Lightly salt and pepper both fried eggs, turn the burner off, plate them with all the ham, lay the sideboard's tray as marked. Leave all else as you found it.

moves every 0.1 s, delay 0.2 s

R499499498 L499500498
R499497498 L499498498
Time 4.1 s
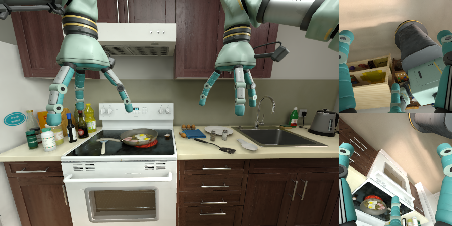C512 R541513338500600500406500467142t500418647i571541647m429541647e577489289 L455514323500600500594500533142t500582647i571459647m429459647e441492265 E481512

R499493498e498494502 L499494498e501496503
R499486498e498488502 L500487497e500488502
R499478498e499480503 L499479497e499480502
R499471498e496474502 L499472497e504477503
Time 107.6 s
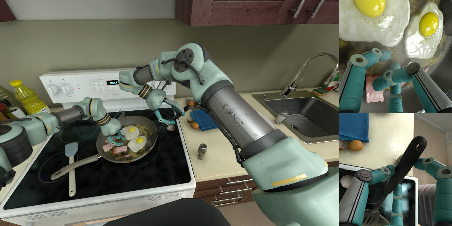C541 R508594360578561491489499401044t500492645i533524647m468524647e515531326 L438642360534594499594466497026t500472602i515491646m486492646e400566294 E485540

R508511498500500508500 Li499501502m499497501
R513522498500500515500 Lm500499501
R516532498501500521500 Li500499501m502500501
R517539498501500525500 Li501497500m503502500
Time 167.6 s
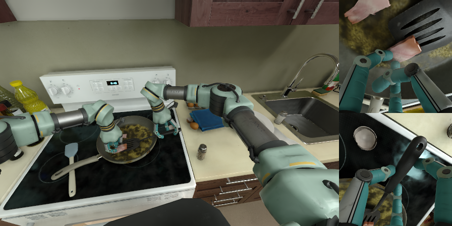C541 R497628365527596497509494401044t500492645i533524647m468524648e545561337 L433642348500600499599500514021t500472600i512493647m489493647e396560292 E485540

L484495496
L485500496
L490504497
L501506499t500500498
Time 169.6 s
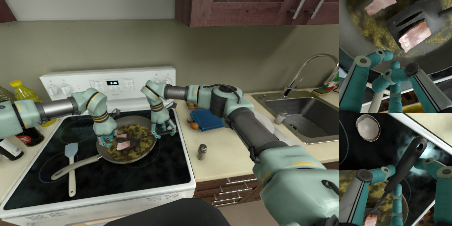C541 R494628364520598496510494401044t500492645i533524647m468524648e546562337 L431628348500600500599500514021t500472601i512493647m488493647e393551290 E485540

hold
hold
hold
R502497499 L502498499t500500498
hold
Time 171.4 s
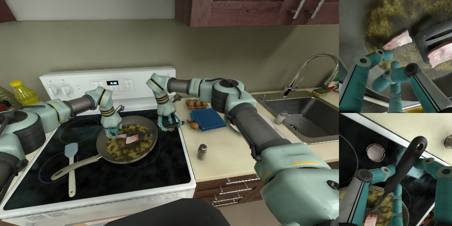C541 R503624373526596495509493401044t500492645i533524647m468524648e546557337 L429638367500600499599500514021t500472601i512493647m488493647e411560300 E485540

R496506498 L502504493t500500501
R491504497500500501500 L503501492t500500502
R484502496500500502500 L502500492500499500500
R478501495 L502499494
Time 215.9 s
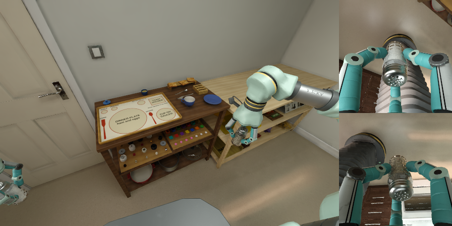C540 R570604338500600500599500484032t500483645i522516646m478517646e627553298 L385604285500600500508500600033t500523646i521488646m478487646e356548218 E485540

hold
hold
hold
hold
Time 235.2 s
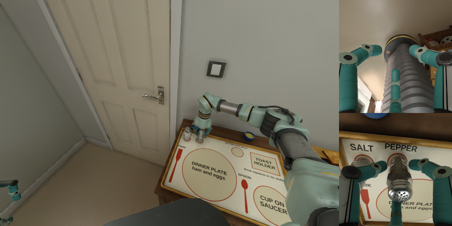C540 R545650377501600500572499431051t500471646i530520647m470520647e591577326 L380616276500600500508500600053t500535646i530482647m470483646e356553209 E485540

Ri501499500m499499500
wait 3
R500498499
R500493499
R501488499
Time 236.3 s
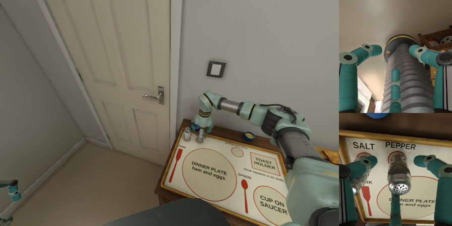C540 R545645377501600500572499431072t500457647i538522647m462522647e592576326 L380616276500600500508500600053t500535646i530482647m470483646e356553209 E485540

R523463500500519501500
R535468501500528502500
R548479502500538502500
R555489502500545502500
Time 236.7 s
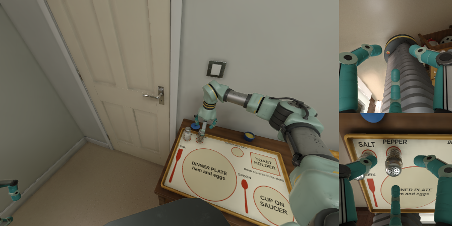C540 R549633378500600500563500422072t500457647i538522647m462522647e596569326 L380616276500600500508500600053t500535646i530482647m470483646e356553209 E485540

R560501502500549502500
R561508502500550502500
R561513502501550502500
R560514502502550502500
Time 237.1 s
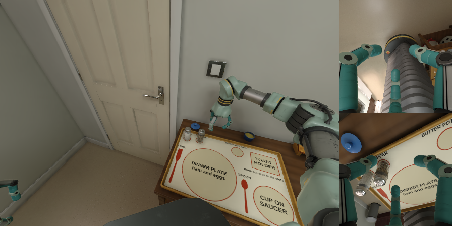C540 R567630379497600501516501401072t500457647i538522647m462522647e605568320 L380616276500600500508500600053t500535646i530482647m470483646e356553209 E485540

R560514502502550502500
R560513502502550501500
R560513502502550501500
R559514501502550501500
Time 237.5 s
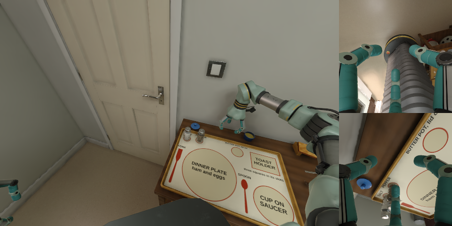C540 R587635380496600504459502409072t500457647i538522647m462522647e613570312 L380616276500600500508500600053t500535646i530482647m470483646e356553209 E485540

R560514501503549500500
R558515501503549500500
R553516501502544499500
R545516501502538500500
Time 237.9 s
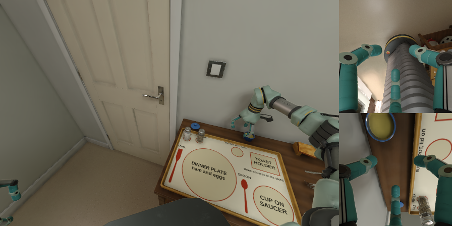C540 R607640381498600508416503446072t500457647i538522647m462522647e618573307 L380616276500600500508500600053t500535646i530482647m470483646e356553209 E485540

R531514501501527500500
R519510500501517499500
R509505499501508499500
R503502499
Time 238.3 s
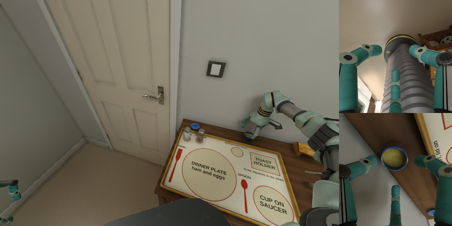C540 R621646382502600509401503485072t500457647i538522647m462522647e618575306 L380616276500600500508500600053t500535646i530482647m470483646e356553209 E485540

hold
R499499499500500500500
hold
hold
R499502499
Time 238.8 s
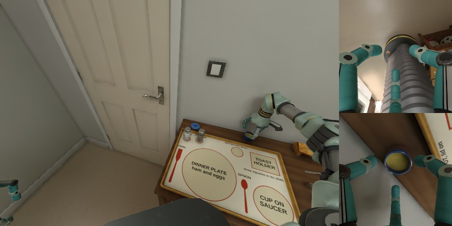C540 R623647382503599510401504489072t500457647i538522647m462522647e617576307 L380616276500600500508500600053t500535646i530482647m470483646e356553210 E485540

R499506498
R499513498
R499517498
R499519498
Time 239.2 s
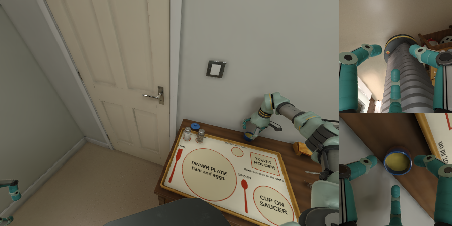C540 R623648382503599510401504489072t500457647i538522647m462522647e617577307 L380616276500600500508500600053t500535646i530482647m470483646e356553209 E485540

R500517498
R499512498
R499507499
hold
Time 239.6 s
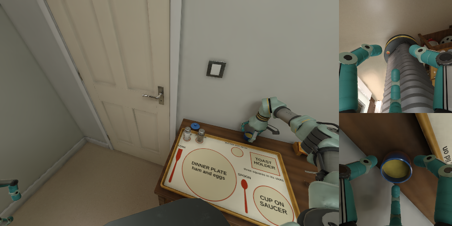C540 R622654382503599510401504489072t500457647i538522647m462522647e615580307 L380616276500600500508500600053t500535646i530482647m470483646e356553209 E485540

hold
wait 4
R499497498
hold
hold
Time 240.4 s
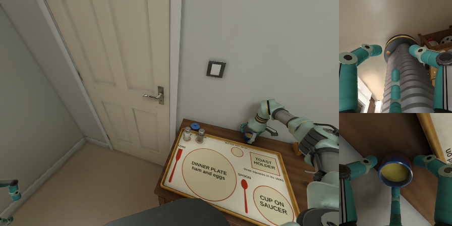C540 R622656382503599510401504489072t500457647i538522647m462522647e615581308 L380616276500600500508500600053t500535646i530482647m470483646e356553209 E485540

hold
hold
Rt500509500i493496500m507496500
Rt500512500i490494500m510494500
Rt500512500i490494500m510494500
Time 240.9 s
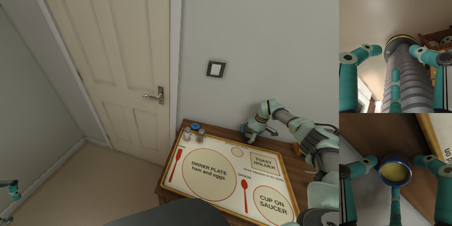C540 R622656382503599510401504489071t500457647i538522647m462522647e615581307 L380616276500600500508500600053t500535646i530482647m470483646e356553209 E485540

Rt500502499i497498499m503498499
Rt500504498i493496498m506496498
Rt500509496i487492495m513492495
Rt500512496i485491494m515491495
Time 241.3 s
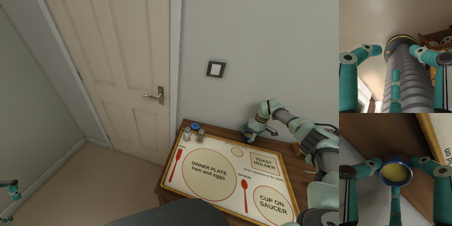C540 R622656382503599510401504489055t500465647i531518647m469518647e615581307 L380616276500600500508500600053t500535646i530482647m470483646e356553209 E485540

hold
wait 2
R500495499
R500491499
R499483498
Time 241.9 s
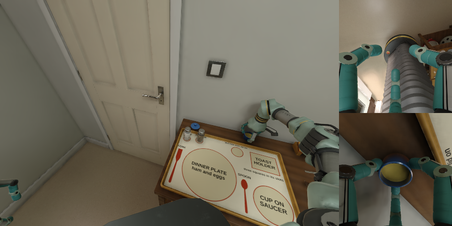C540 R622656382503599510401504489052t500466646i530517646m470517646e615581307 L380616276500600500508500600053t500535646i530482647m470483646e356553209 E485540

R496476495
R489471489
R481471481
R470477470
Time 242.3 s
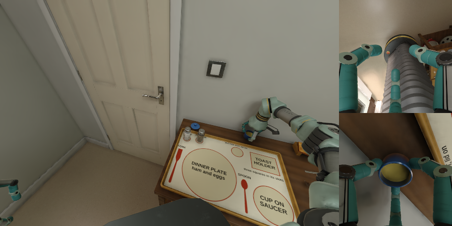C540 R622652381503599510401504489052t500466646i530517646m470517646e617579306 L380616276500600500508500600053t500535646i530482647m470483646e356553209 E485540

R462486461
R455496456
R453503454
R457509458
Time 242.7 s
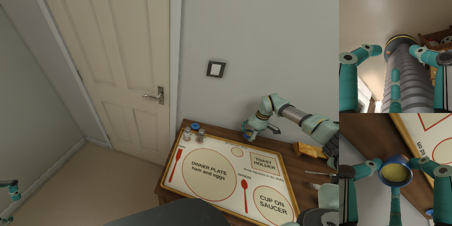C540 R614645374504599510401505489052t500466646i530517646m470517646e624574299 L380616276500600500508500600053t500535646i530482647m470483646e356553209 E485540

R464511465
R475511475
R484508485
R493504492
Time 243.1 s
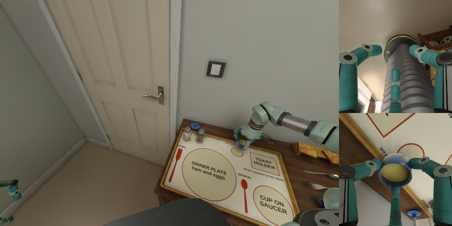C540 R599647360504599510401505490052t500466646i530517646m470517646e629572293 L380616276500600500508500600053t500535646i530482647m470483646e356553210 E485540

hold
hold
hold
R500501499
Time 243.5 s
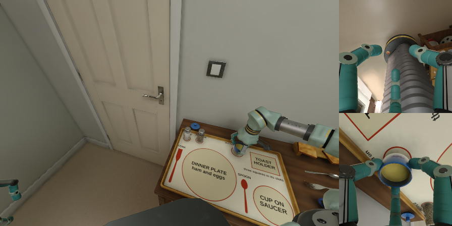C540 R595650356503599510401504489052t500466646i530517646m470517646e629573292 L380616276500600500508500600053t500535646i530482647m470483646e356553210 E485540

R500504499
R500508498
R500510498
R500510498
R500508499
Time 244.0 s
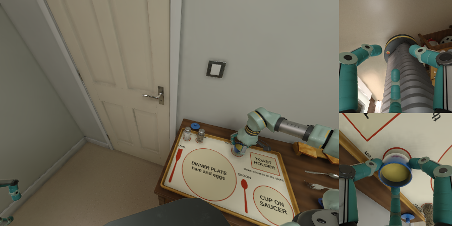C540 R595651356503599510401504489052t500466646i530517646m470517646e629573292 L380616276500600500508500600053t500535646i530482647m470483646e356553210 E485540

R500505499
hold
hold
R500499499
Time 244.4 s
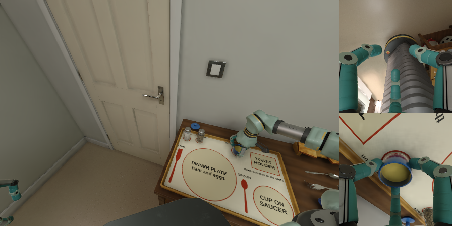C540 R595655356503599510401504489052t500466646i530517646m470517646e628575292 L380616276500600500508500600053t500535646i530482647m470483646e356553210 E485540

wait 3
Rt500508498i489494497m510493497
Rt500503499i496498499m503498499
Rt500499500i501500500m499500500
Rt500498500i502501500m498501500
Rt500497500i503502500m498502500
Rt500496500i503502500m497502500
